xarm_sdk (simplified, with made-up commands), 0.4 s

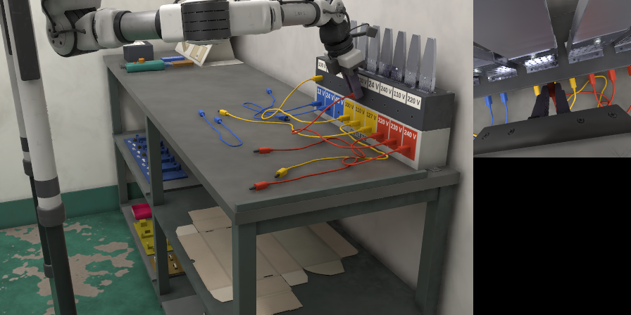R 882 -202 125, 41 -3 -91, -8 -100 0, 13. Base. Camera 23 -1338 489, 39 85 -36, 91 -42 -1
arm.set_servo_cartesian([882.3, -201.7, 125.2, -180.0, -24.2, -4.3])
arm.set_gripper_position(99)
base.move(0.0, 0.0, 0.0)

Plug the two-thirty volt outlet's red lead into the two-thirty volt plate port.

arm.set_servo_cartesian([881.2, -201.0, 124.0, -179.9, -26.0, -4.4])
arm.set_gripper_position(3)
base.move(0.7, -0.1, 0.0)
